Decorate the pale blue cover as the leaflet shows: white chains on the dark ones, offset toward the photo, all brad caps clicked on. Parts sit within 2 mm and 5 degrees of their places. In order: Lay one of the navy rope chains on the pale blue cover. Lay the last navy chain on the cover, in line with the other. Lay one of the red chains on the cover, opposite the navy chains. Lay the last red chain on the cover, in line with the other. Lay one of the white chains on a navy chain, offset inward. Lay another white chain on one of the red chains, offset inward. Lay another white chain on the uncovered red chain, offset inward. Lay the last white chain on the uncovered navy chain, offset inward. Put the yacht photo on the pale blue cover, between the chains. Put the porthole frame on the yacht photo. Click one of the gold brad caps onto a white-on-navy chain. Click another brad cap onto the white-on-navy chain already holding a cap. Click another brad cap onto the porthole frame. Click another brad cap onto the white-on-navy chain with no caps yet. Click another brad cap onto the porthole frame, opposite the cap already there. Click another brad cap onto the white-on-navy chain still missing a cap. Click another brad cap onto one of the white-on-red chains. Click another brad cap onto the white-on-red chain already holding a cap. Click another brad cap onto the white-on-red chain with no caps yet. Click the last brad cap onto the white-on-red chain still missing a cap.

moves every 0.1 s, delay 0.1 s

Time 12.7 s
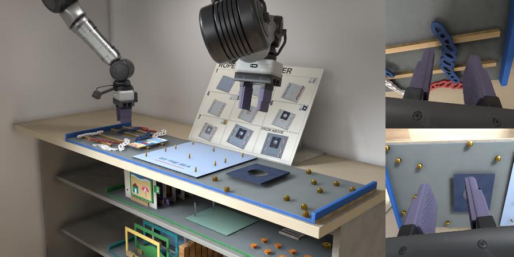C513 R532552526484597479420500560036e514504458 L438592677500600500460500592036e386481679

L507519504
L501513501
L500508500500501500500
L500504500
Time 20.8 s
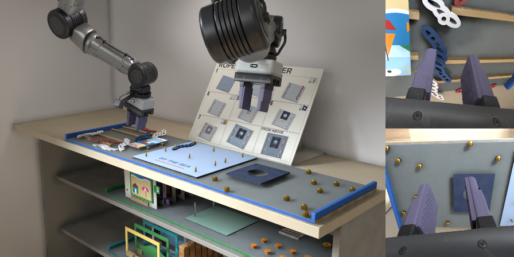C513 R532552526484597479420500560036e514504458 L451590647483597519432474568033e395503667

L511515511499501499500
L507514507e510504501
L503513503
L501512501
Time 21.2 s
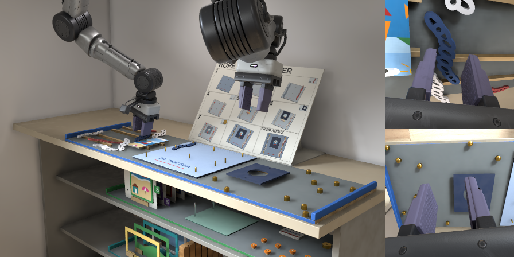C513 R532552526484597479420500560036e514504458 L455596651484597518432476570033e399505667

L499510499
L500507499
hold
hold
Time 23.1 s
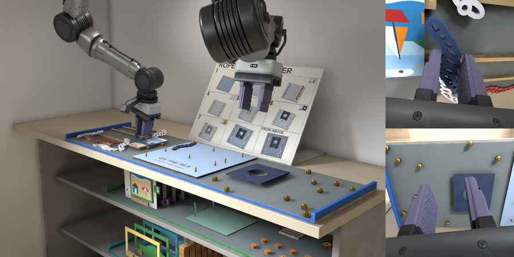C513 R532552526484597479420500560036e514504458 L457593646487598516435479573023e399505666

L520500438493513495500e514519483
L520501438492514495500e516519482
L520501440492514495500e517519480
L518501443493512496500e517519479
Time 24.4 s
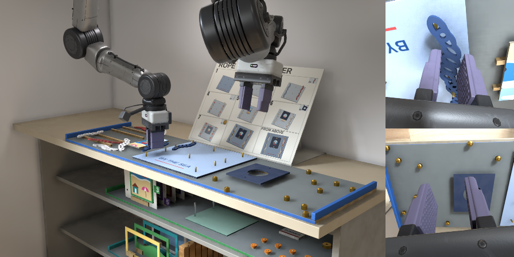C513 R532552526484597479420500560036e514504458 L470595606500600501460499592023e410519652

L501501496500499501500
L502502496499499501500
L501503497
L501504498
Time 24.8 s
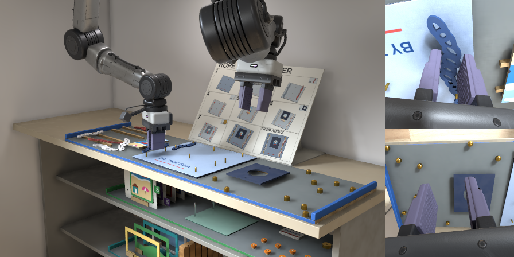C513 R532552526484597479420500560036e514504458 L470596604499600500459499591023e411520651

L500505499
L500505500
L500505500
L500505500
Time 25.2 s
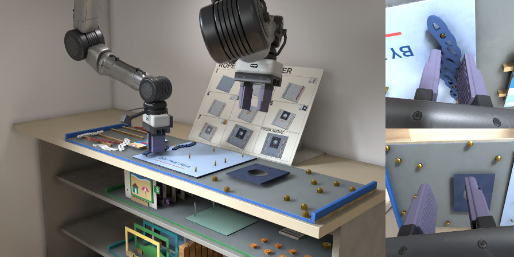C513 R532552526484597479420500560036e514504458 L470598604499600500459499591023e411520650

L500505500
L500504500
hold
L500501500
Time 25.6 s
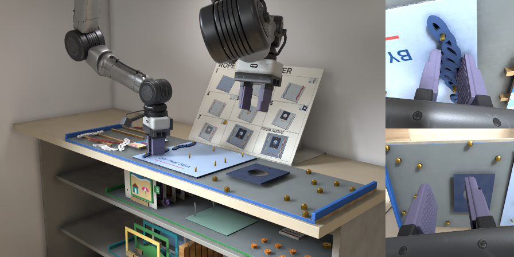C513 R532552526484597479420500560036e514504458 L470600604499600500459499591023e412521650

hold
hold
L500500500500500500510
hold
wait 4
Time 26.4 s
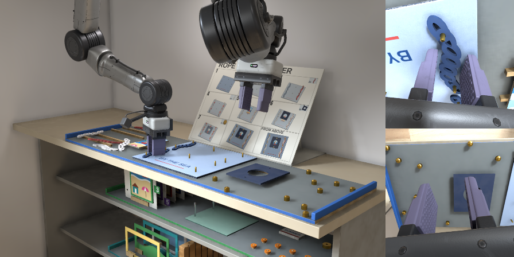C513 R532552526484597479420500560036e514504458 L470600604499600500459499591033e412521649

hold
hold
L500493500
L499487503500498500500
L497483514500492500500
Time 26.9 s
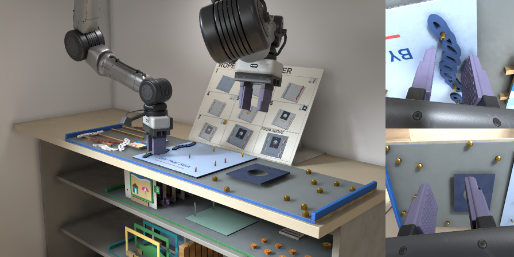C513 R532552526484597479420500560036e514504458 L470598604499600500459500591033e411520650

L495484528500484500500
L492489547500475500500e478482520
L489495560500468500500e475478522
L488497566501464500500e475477520
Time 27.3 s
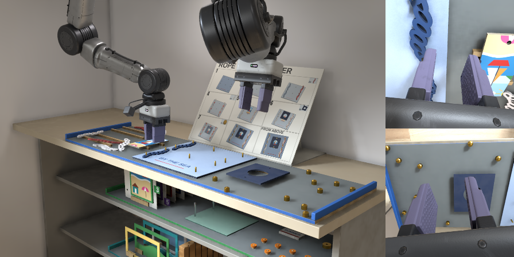C513 R532552526484597479420500560036e514504458 L468593618499600500436500577033e405516655

L487498566501463500500e477477517
L488498566500463500500
L488498567500463500500
R500500500 L488498567501463500500
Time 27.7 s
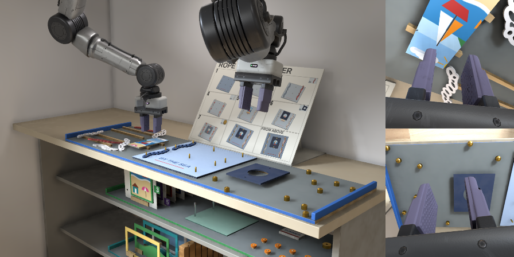C513 R532552526484597479420500560036e514504458 L463592645499600499406499534033e396506663

L488498566501463500500
L488497566501464499500
L489497562500466499500e496488511
L491498546500475500500
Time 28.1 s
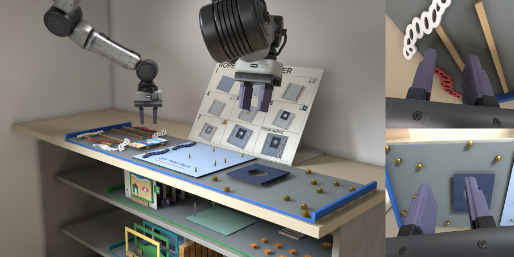C513 R532552526484597479420500560036e514504458 L459591672500600500401500483033e391500667

L495499528500485500500
L498500511501493500500
hold
L500500500
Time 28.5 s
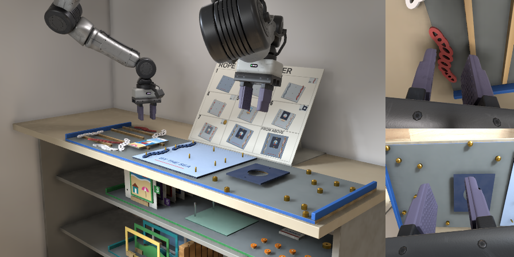C513 R532552526484597479420500560036e514504458 L457590683500600500407500463033e391498669

hold
hold
L499502503
L498505506
L496511513
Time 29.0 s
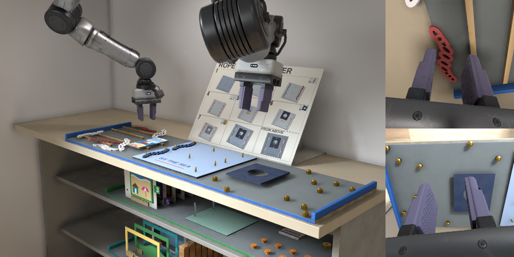C513 R532552526484597479420500560036e514504458 L457591684500600500407500464033e391498669

L494515517
L495515514
L497513509
L499513504
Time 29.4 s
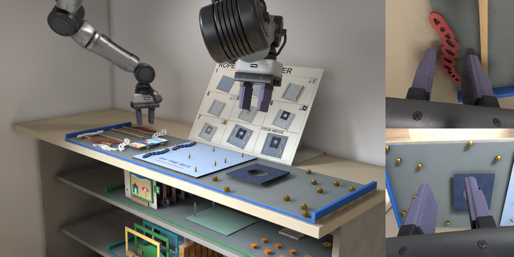C513 R532552526484597479420500560036e514504458 L455597689500600500407500463033e394500669

L499513501
L500510499
L500507500
hold
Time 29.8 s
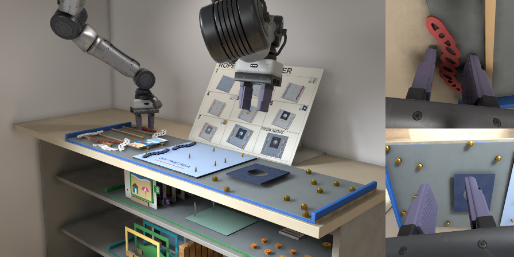C513 R532552526484597479420500560036e514504458 L455601690500600500407500464033e396503668

hold
hold
L499500500500500500467
hold
L500500500
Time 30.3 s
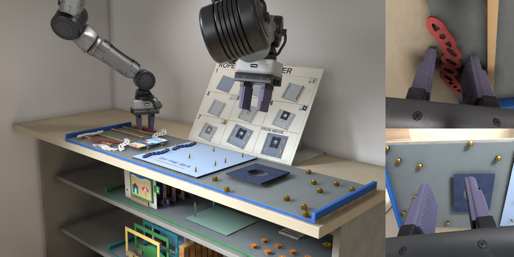C513 R532552526484597479420500560036e514504458 L454602690500600500407500464032e396503668

hold
hold
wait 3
L500494500
L500488499500501500500
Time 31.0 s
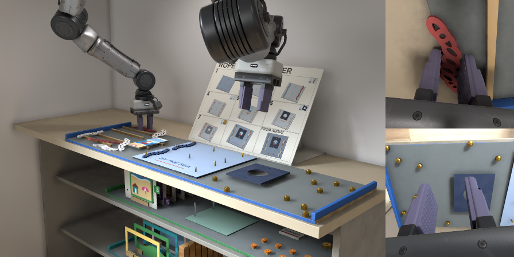C513 R532552526484597479420500560036e514504458 L455602690500600500407500464023e396503668

L503481495500503500500
L508479488500505500500
L520485474500511500500
L529494460499518500500e510508498
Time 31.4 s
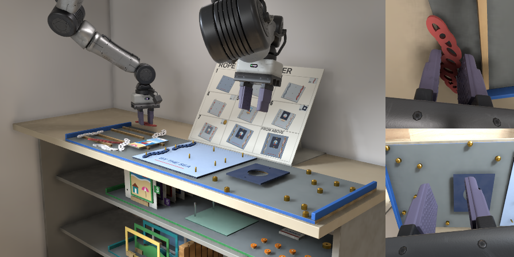C513 R532552526484597479420500560036e514504458 L457594687500600501405500469023e393500669

L536499451499521500500e518514495
L537500449500522500500e521517493
L537500448500523500500
L537500448500523500500
